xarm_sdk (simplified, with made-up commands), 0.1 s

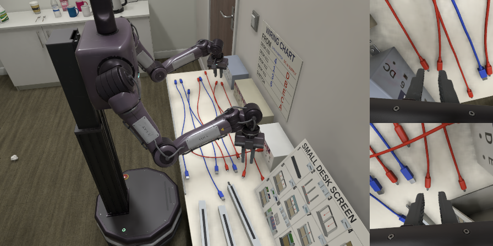R 534 -289 834, -6 -23 -97, 94 -35 3, 22. L 573 378 835, 13 21 -97, -86 51 -1, 23. Base. Camera 210 -1009 1699, 8 75 -65, 99 -14 -4
right.set_servo_cartesian([533.8, -288.7, 834.1, 178.4, 13.6, 68.9])
right.set_gripper_position(174)
left.set_servo_cartesian([572.7, 378.1, 835.0, -179.7, 14.3, -120.4])
left.set_gripper_position(174)
base.move(0.0, 0.0, 0.0)

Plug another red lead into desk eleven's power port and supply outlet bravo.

right.set_servo_cartesian([529.9, -294.3, 820.3, 179.1, 14.5, 62.1])
left.set_servo_cartesian([571.0, 405.3, 820.6, -179.9, 14.8, -116.7])
base.move(0.1, 0.0, 0.0)
